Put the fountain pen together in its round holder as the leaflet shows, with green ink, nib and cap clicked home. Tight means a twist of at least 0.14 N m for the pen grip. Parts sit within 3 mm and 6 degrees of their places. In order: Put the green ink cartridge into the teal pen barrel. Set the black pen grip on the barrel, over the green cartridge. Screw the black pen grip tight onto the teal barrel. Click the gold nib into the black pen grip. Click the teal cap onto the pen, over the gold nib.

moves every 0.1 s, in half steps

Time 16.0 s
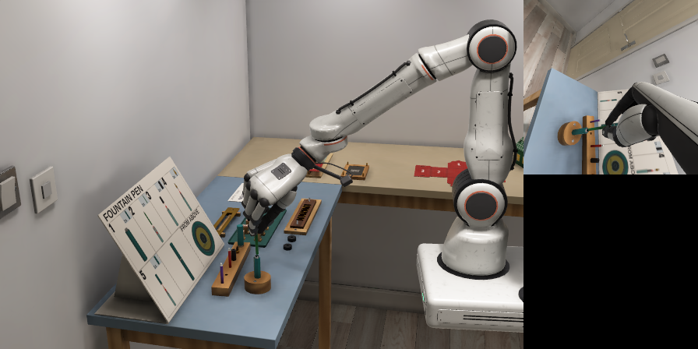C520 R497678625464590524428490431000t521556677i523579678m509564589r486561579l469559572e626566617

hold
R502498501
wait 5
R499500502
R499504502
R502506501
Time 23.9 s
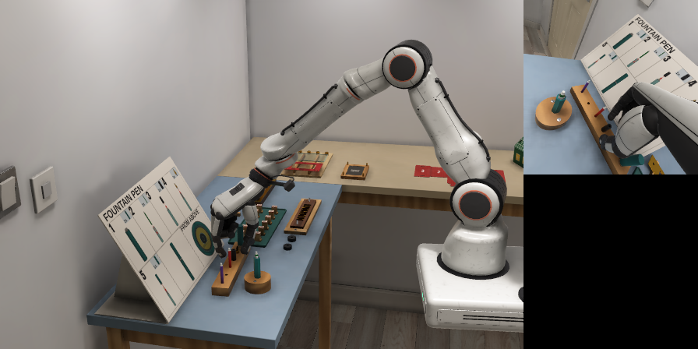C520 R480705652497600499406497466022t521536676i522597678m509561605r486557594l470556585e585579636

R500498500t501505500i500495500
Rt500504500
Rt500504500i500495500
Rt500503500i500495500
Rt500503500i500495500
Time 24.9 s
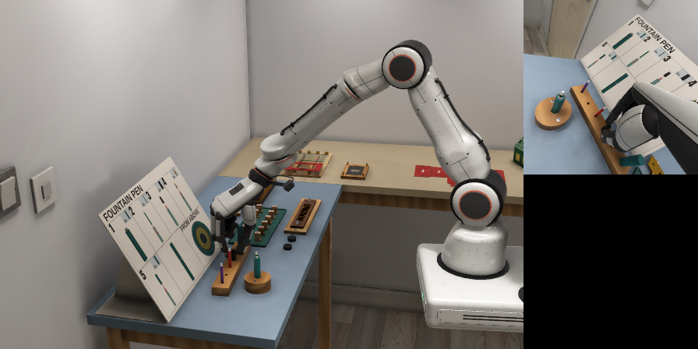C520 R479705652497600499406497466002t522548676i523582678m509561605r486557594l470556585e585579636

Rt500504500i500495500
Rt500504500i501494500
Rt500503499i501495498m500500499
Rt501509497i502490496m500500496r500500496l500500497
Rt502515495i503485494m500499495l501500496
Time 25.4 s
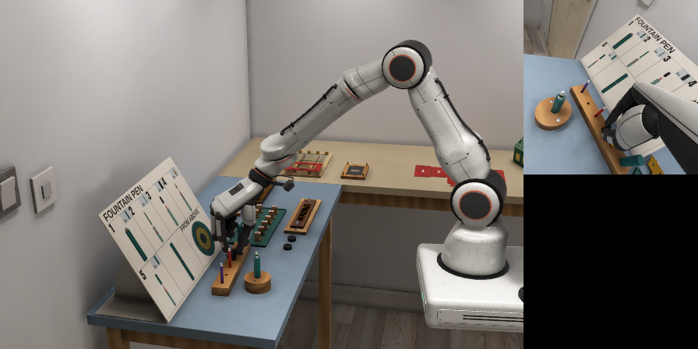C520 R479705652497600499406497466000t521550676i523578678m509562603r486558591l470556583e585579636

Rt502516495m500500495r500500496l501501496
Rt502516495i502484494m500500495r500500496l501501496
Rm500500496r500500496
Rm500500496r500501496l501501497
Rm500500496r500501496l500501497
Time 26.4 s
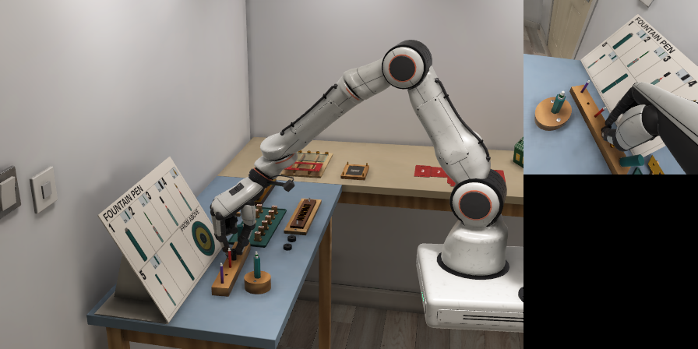C520 R479705652497600499406497466000t521551676i523578678m509562590r486560580l469559573e585579636

Rm500502498r500502498
hold
hold
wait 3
R503486500t503513496i502486495
R503474500t503512497i502487496
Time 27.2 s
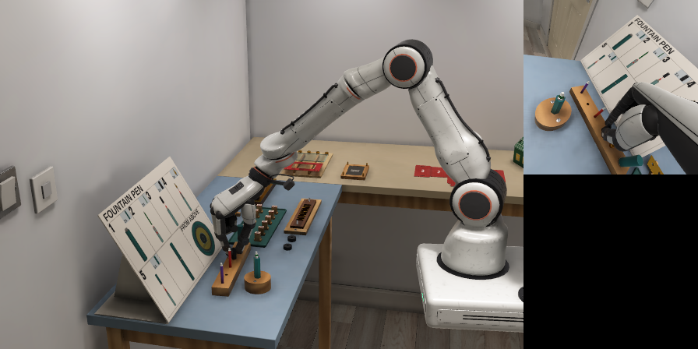C520 R480703652497600499406497466000t521551676i523578678m509564589r486561579l469559572e586579636

R504468498500498500500t503511497i502488496
R509468495500494500500i502489496
R520460491500488500500t502511497
R534452484500478500500i502490497
R543440479498470499500t502510497
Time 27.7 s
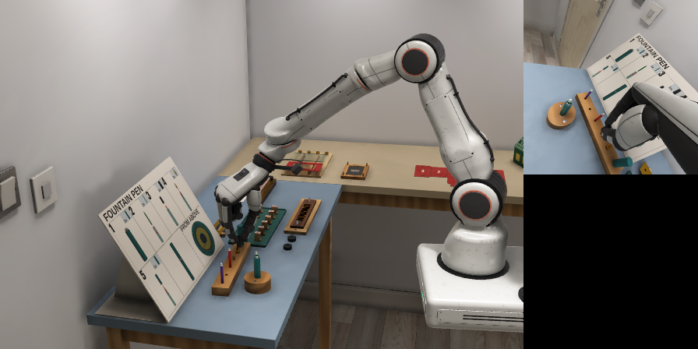C520 R485693649496600499411496455000t522551676i523578678m509564589r486561579l469559572e592575634

R550438474498466499500i501490497
R549452465498466499500
R545472454498466499500
R535488446500464497500
R524496439500464497500
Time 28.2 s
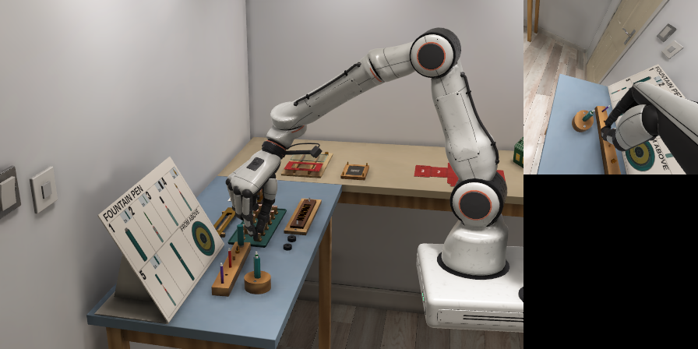C520 R495684638497600499429497429000t522551676i523579679m509564589r486561579l469559572e600572630

R514502436498468499500
R505504437497474497500
R501504449497482497500
R498504465498490499500
R498500483
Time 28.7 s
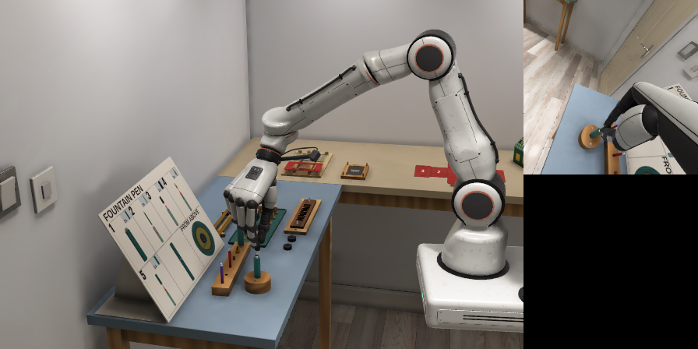C520 R496685625498600498443497418000t522551676i523579679m509564589r486561579l469559572e597572628

hold
hold
R503500500
hold
hold
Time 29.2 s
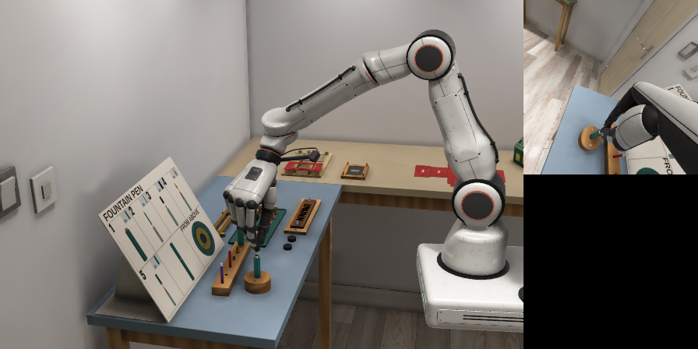C520 R496685625498600497443497418000t522551676i523579679m509564589r486561579l469559572e597572628

R500504500496500499500
R497510500491500498500
R499510502
hold
R503498500
hold
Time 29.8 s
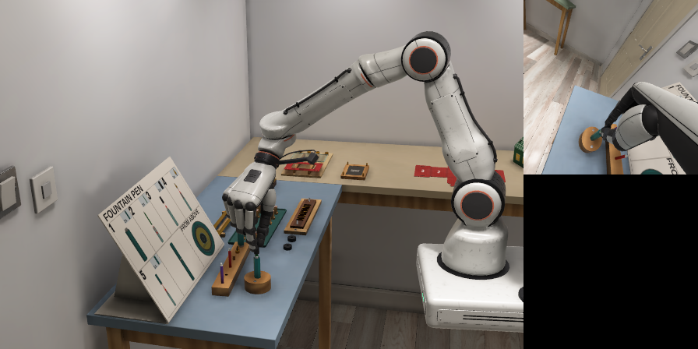C520 R496687625499600493443494418000t522551676i523579679m509564589r486561579l469559572e594573629

Rt501511497i502488496r499500500
R500502500t502515495i503484494
R500506500
R502508501t502516495i503483494r500501500
R503506500
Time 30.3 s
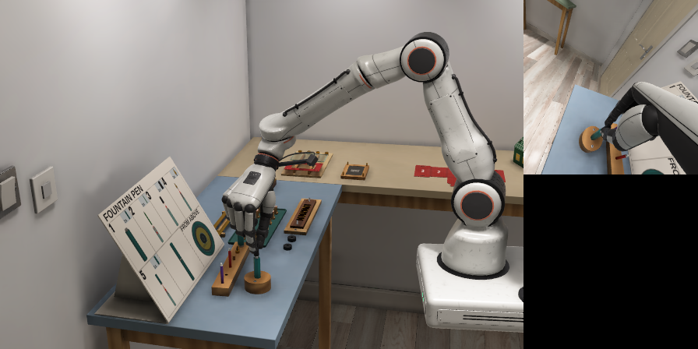C520 R495688625499600493443494418000t522551676i524578678m509564589r486561580l469559572e594574629

R503506500
R503506500
R502506501
R502506501
R503498500
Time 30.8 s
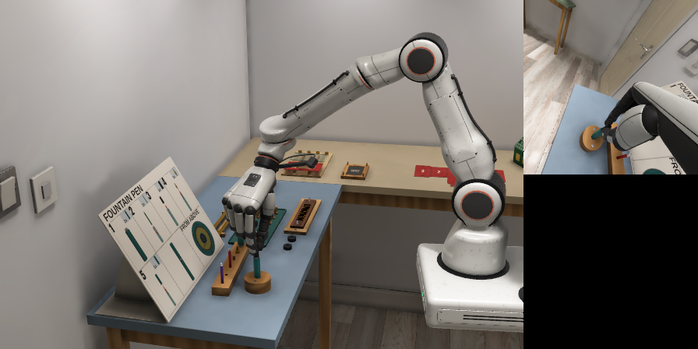C520 R495689625499600493443494418000t521551676i524578678m509564589r486561580l469559572e593574630

hold
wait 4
Rt501507498i501493498m500500501r500500501l500500501
Rt500497500i501503500m500500503r500499502l500499502
Rt499495500i501504500m500499504r500499503l501499503
Rt495497500i504503500m500499504r500499503l501499503
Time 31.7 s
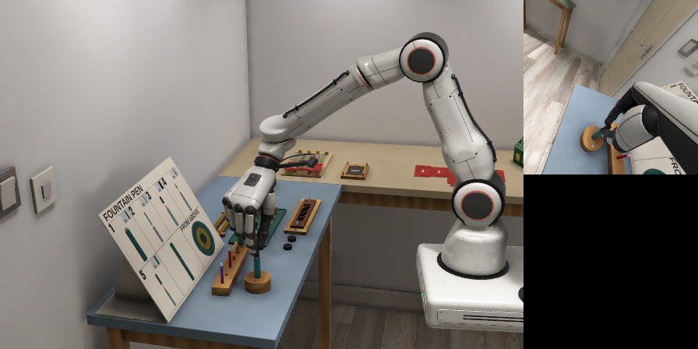C520 R496689625499600493443494418003t521547676i525581678m509563592r486560582l469558575e593574630

R502498501t490502500i508499500m500500503r500500503
Rt488506500i510495500m500500502l501500502
Rt492508500i507493500m500500502r500500502
Rt499507500i502493499m500500502l500500502
Rt506509499i497491498r500499502
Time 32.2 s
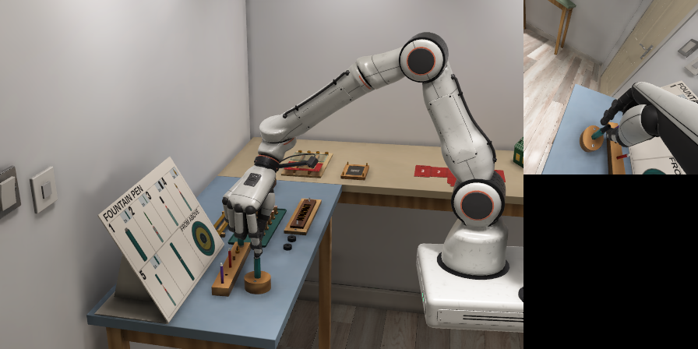C520 R495689625499600493443494418000t509556676i535573678m509563596r486560586l469558578e593574630

Rt510509498i495490497m500500501
Rt510505499i496493498m500500501
hold
Rt510506499i497494497m500500501
Ri496493497r500500501l501500501
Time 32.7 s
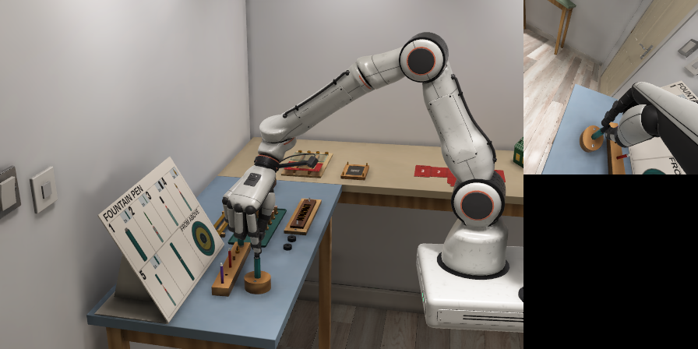C520 R495689625499600493443494418000t512555676i532574679m509563597r486559587l469558579e593574630

Rt511507498i496493497
Rt512508497i496492496
Ri496492496
Rt512510496i497491496
Ri498490496m500500501
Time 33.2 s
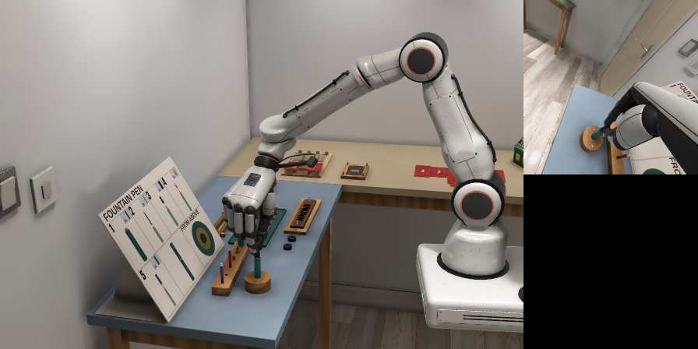C520 R495689625499600493443494418000t520551676i524578679m509563598r486559588l469558580e593574630

Rt504500500i498500500
Rt501497500i499503500
Rt501496500i500504500
Rt498498500i503503500
Rt492501500i508500500
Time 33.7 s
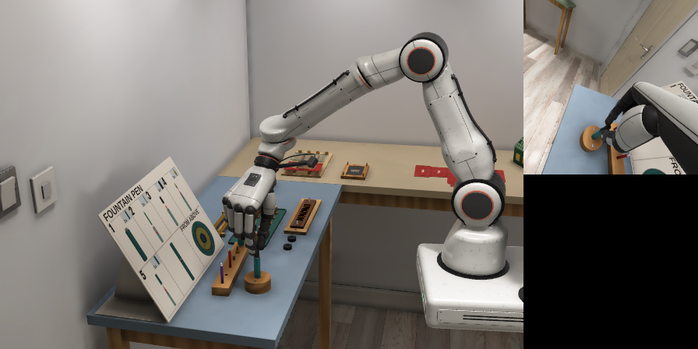C520 R495689625499600493443494418004t520547677i525582679m509563599r486559588l469558580e593574630

Rt488505500i511496500
Rt489507500i510493500
Rt495507499i504493499
Rt503508499i498492498
Rt508510498i495490497
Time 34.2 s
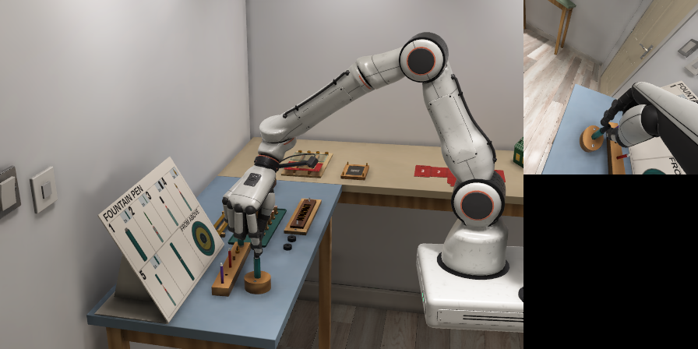C520 R495689625499600493443494418000t510556676i535573678m509563599r486559588l469558580e593574630

Rt509509499i495490498
Rt509505499i496494498
Rt510505499
Ri497494497
Rt510507498i496493497
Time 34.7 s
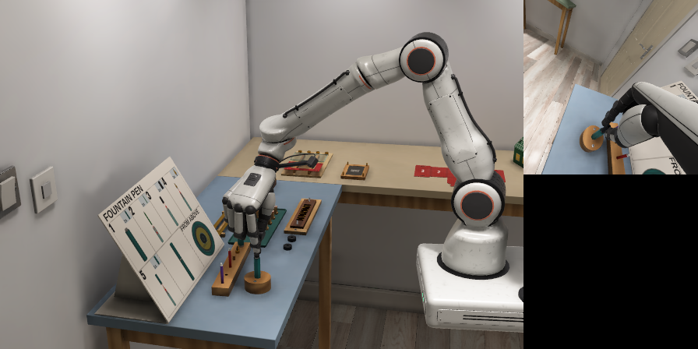C520 R495689625499600493443494418000t512554677i531574679m509563599r486559588l469558580e593574630

Rt511508497
Rt512509497i496492496
Rt512510497i497491496
Ri497490496
Rt509512496
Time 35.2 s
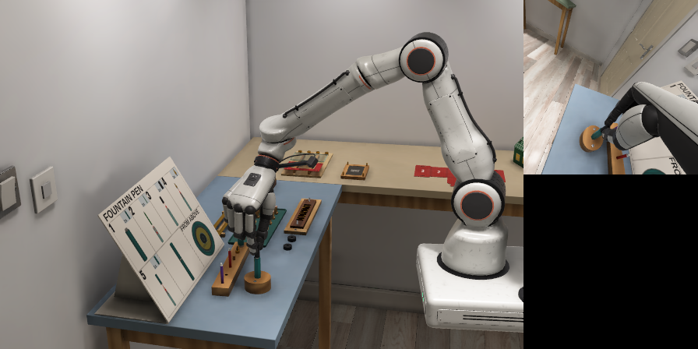C520 R495689625499600493443494418000t521551677i523578679m509563599r486559588l469558580e593574630

Rt503498500i499502500
Rt501496500i500505500
Rt499496500i502504500
Rt494499500i506502500
Rt489503500i510497500
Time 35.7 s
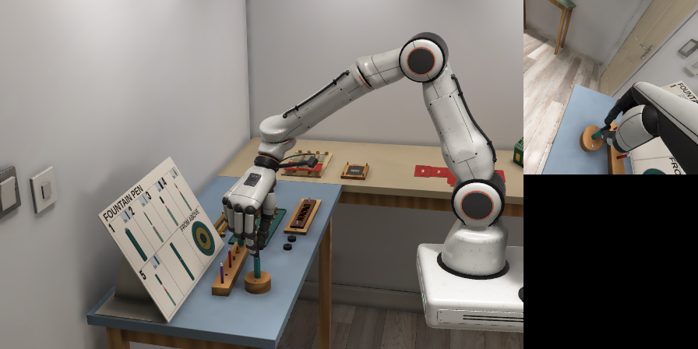C520 R495689625499600493443494418004t518547677i528582679m509563599r486559588l469558580e593574630

Rt488507500i511494500
Rt493508499i507493499
Rt500508499i501493499
Rt506509499i495491498
Rt509509498i494489497
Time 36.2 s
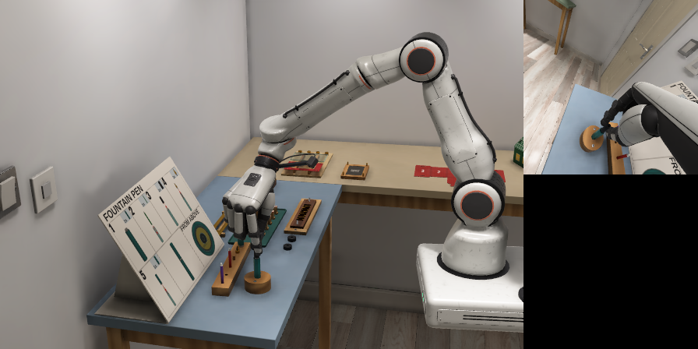C520 R495689625499600493443494418000t511557676i534573678m509563599r486559588l469558580e593574630

Rt509505500i496493498
Rt510505499
Ri497494497
Rt510507498i496493497
Rt511507497i496493496
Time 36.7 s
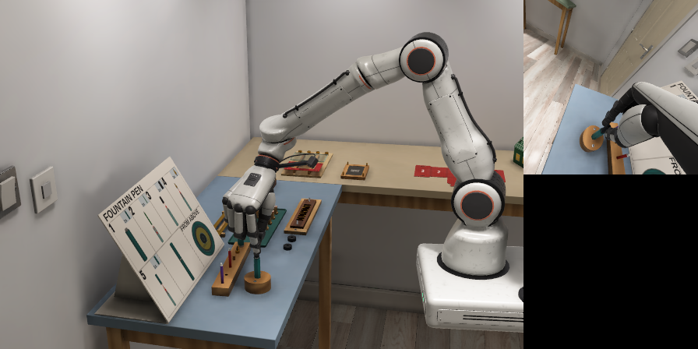C520 R495689625499600493443494418000t512554677i531575679m509563599r486559588l469558580e593574630

Rt512508497i496492496
Ri496491496
Rt511511497
Ri499490497
Rt505500500i499501500
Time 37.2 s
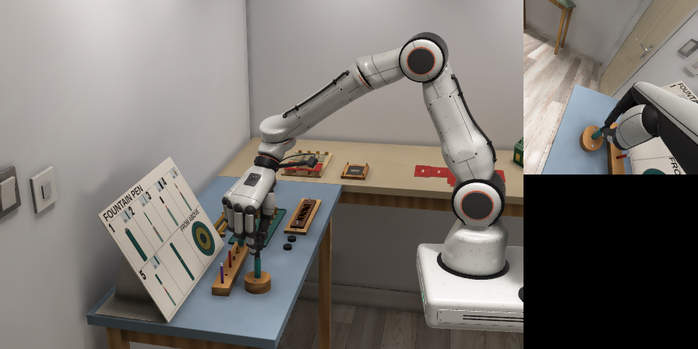C520 R495689625499600493443494418000t521551677i523578679m509563599r486559588l469558580e593574630

Rt502496499i499504499
R503500500i500504499
Rt497498500i504502500
Rt491501500i509499500
Rt487505500i511495500
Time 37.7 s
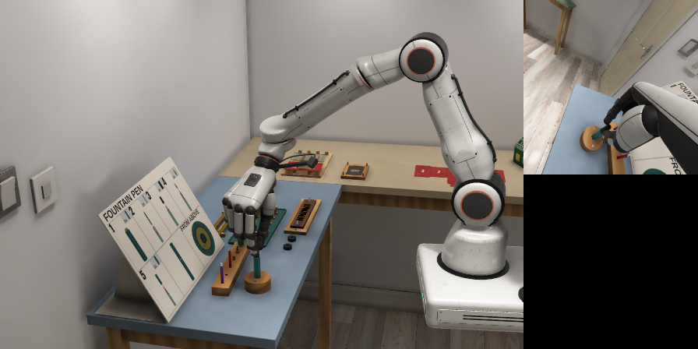C520 R495689625499600493443494418003t515548676i530581678m509563599r486559588l469558580e593574630

Rt489507500i509494500
Rt497508500i503493500
Rt504509499i497491498
Rt509510498i494489497
Rt510506499i495493498
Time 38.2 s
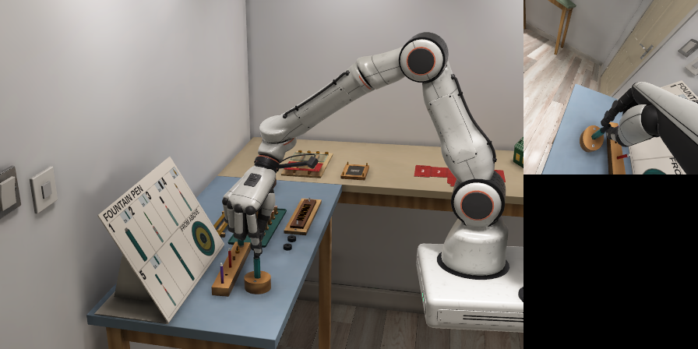C520 R495689625499600493443494418000t511557676i533573679m509563599r486559588l469558580e593574630

Ri497494498
Rt510506499i497494497
Rt510507498i497493497
Rt510507498i496493497
Rt511508497i496492496
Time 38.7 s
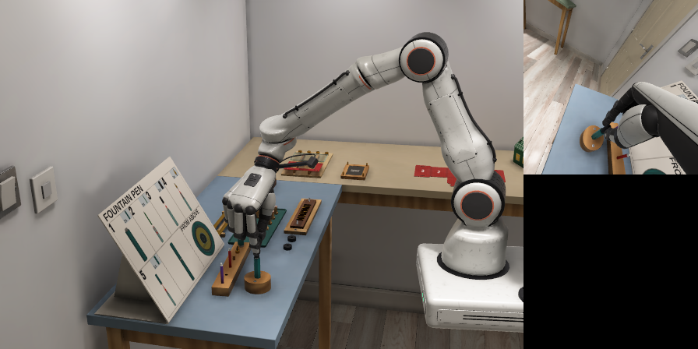C520 R495689625499600493443494418000t514553677i529576679m509563599r486559588l469558580e593574630

Rt511509497i496491496
Rt511510496
Ri498490496
Rt505501500i498501500
Rt504498500i499503500
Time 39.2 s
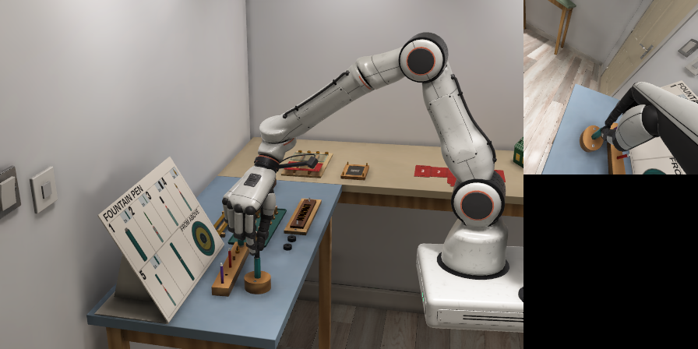C520 R495689625499600493443494418001t521549677i523579679m509563599r486559588l469558580e593574630

Rt501496500i500504500
Rt499497500i502503500
Rt493500500i507501500
Rt489504500i511497500
Rt488508500i510494500
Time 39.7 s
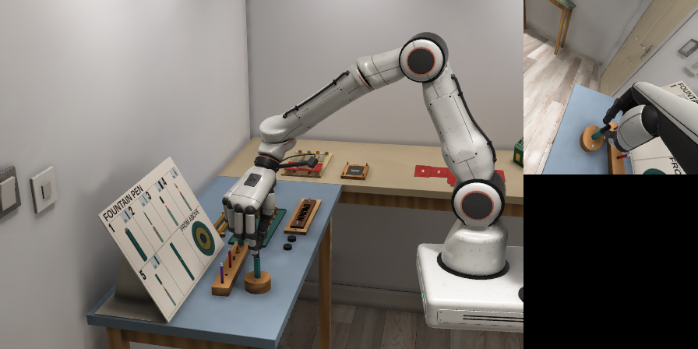C520 R495689625499600493443494418001t513549677i533580679m509563599r486559588l469558580e593574630

Rt494508499i506493499
Rt501508499i499492499
Rt507509499i495490498
Rt509509499i495490497
Rt510505500i497493498
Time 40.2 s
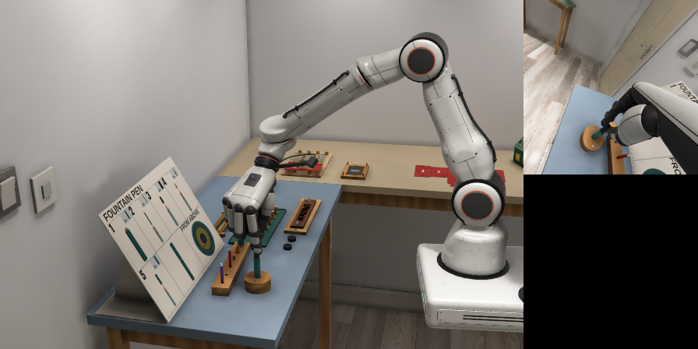C520 R495689625499600493443494418000t511556676i533573679m509563599r486559588l469558580e593574630

Rt510505499i497494498
Rt510506498i496494497
Rt510507497i496493496
Rt511508497i496492496
Rt511509497i496492496
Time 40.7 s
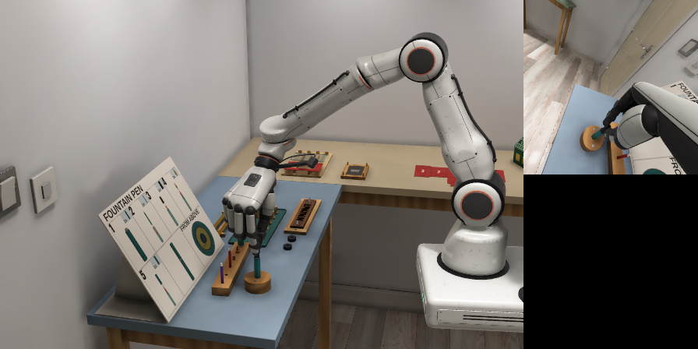C520 R495689625499600493443494418000t515552676i528576679m509563599r486559588l469558580e593574630

Rt511510497i497491496
Ri498490497
Rt509512497
Rt504499500i498501500
Rt501496499i499504499
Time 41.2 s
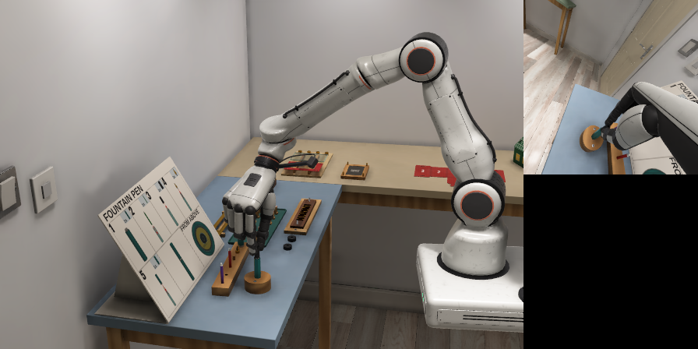C520 R495689625499600493443494418001t522550677i523580679m509563599r486559588l469558580e593574630

Rt500496499i501504499
Rt495498500i505502500
Rt490502500i510498500
Rt487506500i511494500
Rt492508500i508493500
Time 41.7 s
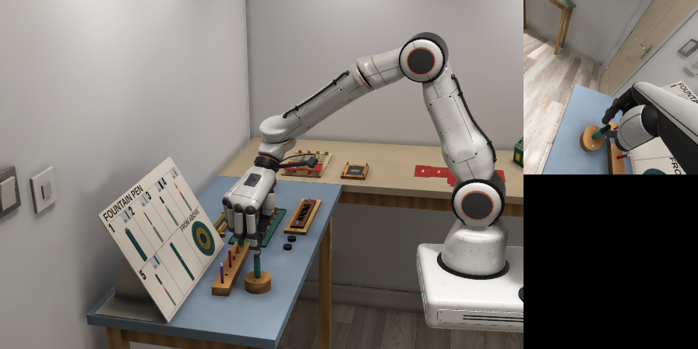C520 R495689625499600493443494418000t510551676i535578679m509563599r486559588l469558580e593574630

Rt499508500i502493499
Rt506509499i497491498
Rt509509498i494490497
Rt509505499i495493498
hold
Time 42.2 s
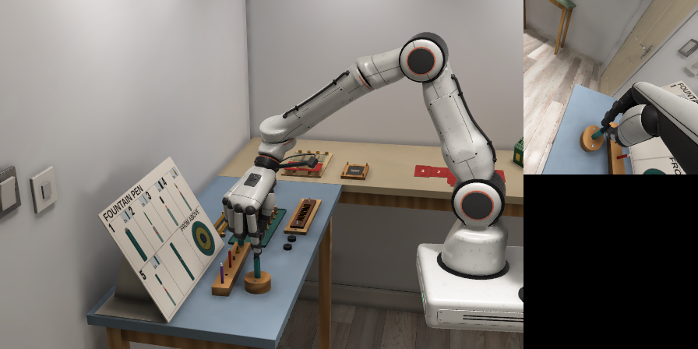C520 R496689625499600493443494418000t511555676i532573679m509563599r486559588l469558580e593574630

Rt510506499i497494497
Rt510507498i497493497
Rt511508498i496493497
Rt511508497i496492496
Rt511509497i496492496
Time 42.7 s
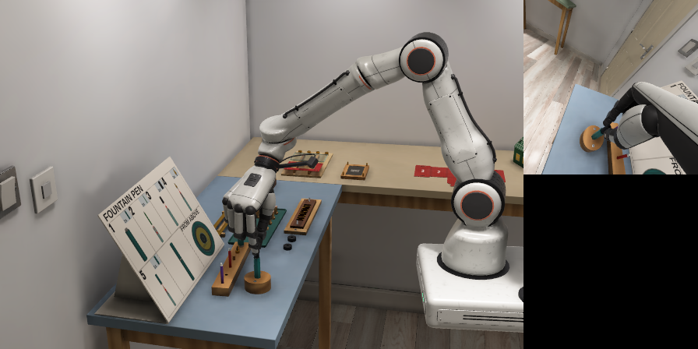C520 R496689625499600493443494418000t515552677i527576679m509563599r486559588l469558580e593574630

Rt511511496
Rt511512497i499490497
Rt505500500i498501500
Rt503497500i499503500
Rt501496499i500504499
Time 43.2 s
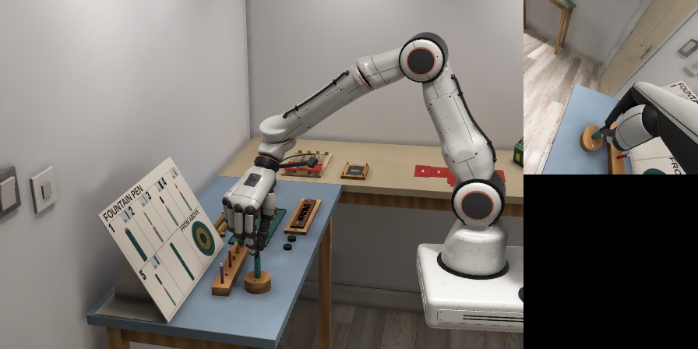C520 R495689625499600493443494418002t522548677i523580679m509563599r486559588l469558580e593574630

Rt498498499i503502499
Rt492500500i507500500
Rt488505500i511496500
Rt489507500i510494500
Rt495508500i505493500
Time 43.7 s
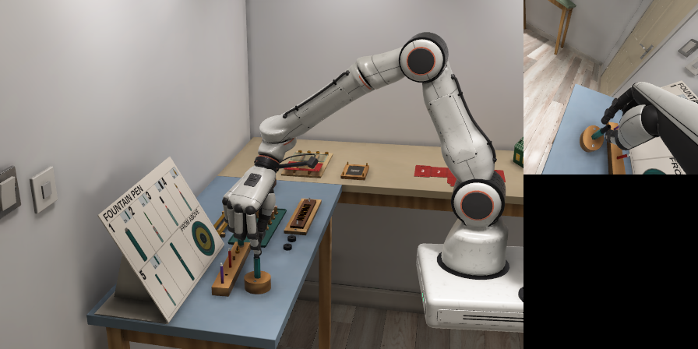C520 R495689625499600493443494418000t509552676i536577678m509563599r486559588l469558580e593574630

Rt502508500i498492499
Rt508510499i494489498
Rt509509498i495490497
Rt510505499i497493497
R500500500i497495498
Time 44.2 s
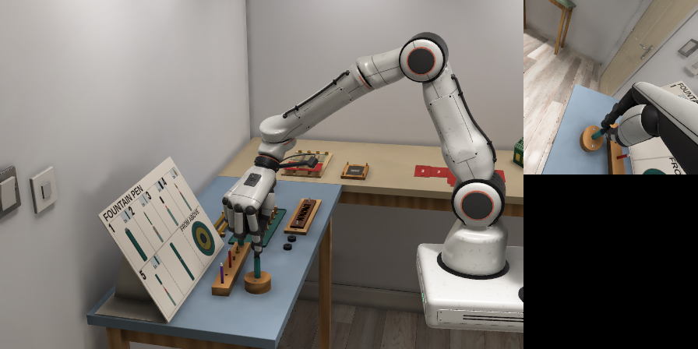C520 R495689625499600493443494418000t510554677i532569678m509563599r486559588l469558580e593574630

Rt511508498i497497498
Rt513509498i497497498
Rt514510497i497497498
Ri497497497
Rt514513496i497496497
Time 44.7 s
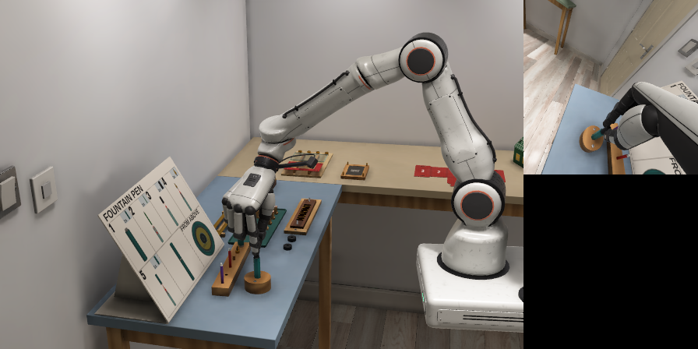C520 R495689625499600493443494418000t514551677i527575679m509563599r486559588l469558580e593574630

Rt513513496i498493496
Ri499490496
R503498500t504498500i498502500
Rt502496500i499505500
Rt499496500i501504500
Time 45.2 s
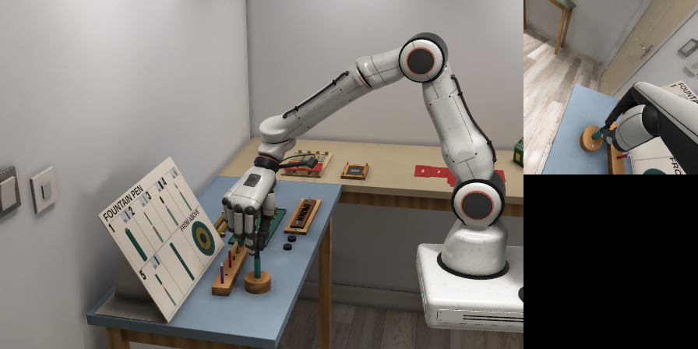C520 R495689625499600493443494418002t522548677i523580679m509563599r486559588l469558580e593574630

Rt495499500i506501500
Rt489503500i510497500
Rt488507500i511494500
Rt492508499i507493499
Rt500508499i501493499
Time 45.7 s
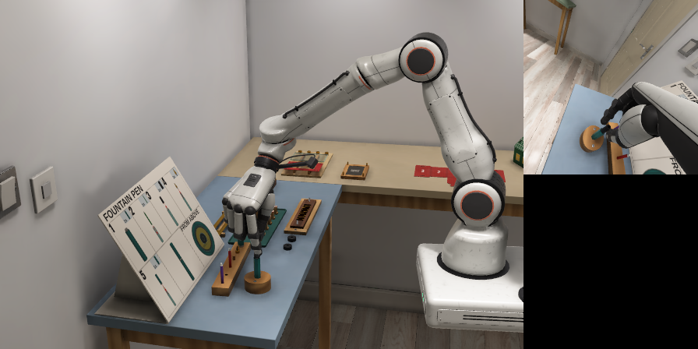C520 R495689625499600493443494418000t508554676i536575678m509563599r486559588l469558580e593574630

Rt507509499i496491498
Rt509509499i494490497
Rt509505500i496493498
Rt510505499i497494498
Ri497494497
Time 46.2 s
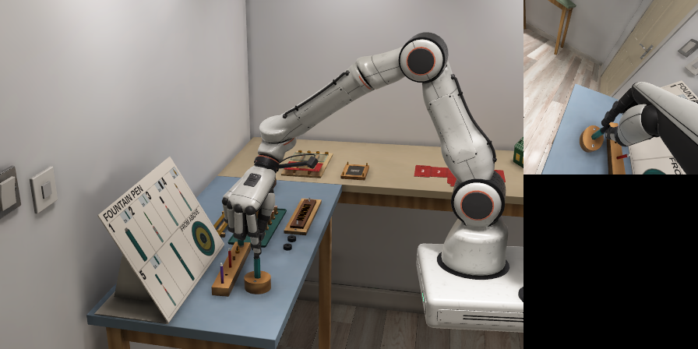C520 R495689625499600493443494418000t512555677i532574679m509563599r486559588l469558580e593574630

Rt510507498i496493497
Rt510508497i496493496
Rt511509497i496492496
Rt512510496i497491496
Ri497490497
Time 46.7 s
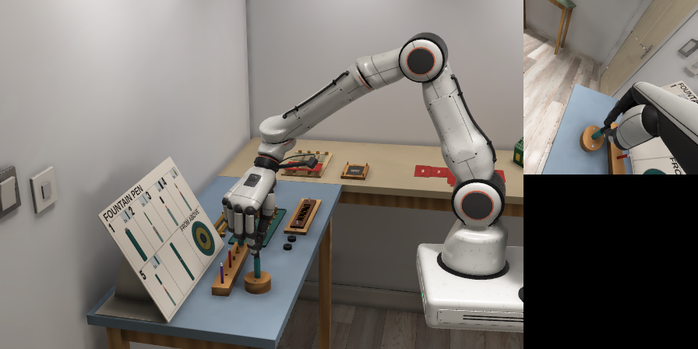C520 R495689625499600493443494418000t518551676i525578679m509563599r486559588l469558580e593574630

hold
Rt503499500i499501500
Rt501496500i500503499
Ri500504499
Rt497498500i504503500
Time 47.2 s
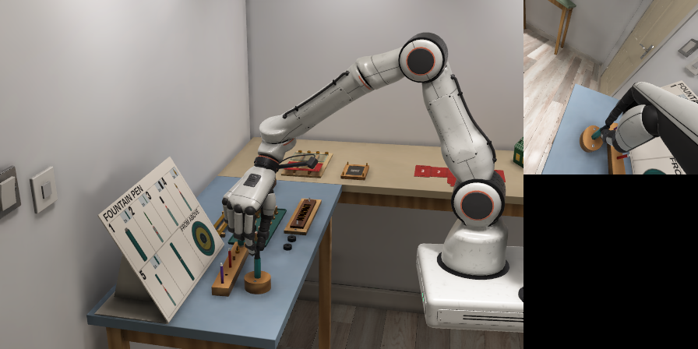C520 R495689625499600493443494418003t522548676i523581678m509563599r486559588l469558580e593574630

Rt491501500i509500500
Rt487505500i511495500
Rt489507500i509493500
Rt497508499i503493499
Rt505509499i498491498
